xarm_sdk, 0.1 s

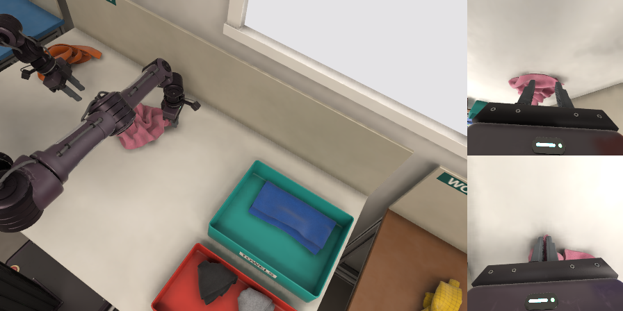R 662 -150 840, 0 0 -100, -95 -30 0, 5. L 500 151 943, 28 -41 -87, 82 57 0, 40. Base. Camera 37 -680 1872, 51 21 -83, 54 -84 12
right.set_servo_cartesian([662.5, -149.8, 839.9, -179.8, 0.1, -72.4])
right.set_gripper_position(38)
left.set_servo_cartesian([499.8, 150.6, 942.7, -179.8, 29.9, 124.9])
left.set_gripper_position(312)
base.move(0.0, 0.0, 0.0)

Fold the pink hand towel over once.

right.set_servo_cartesian([660.1, -148.3, 852.6, -179.9, 0.0, -73.9])
right.set_gripper_position(45)
left.set_servo_cartesian([500.2, 150.4, 942.7, -179.9, 29.9, 124.9])
base.move(0.1, 0.0, 0.0)
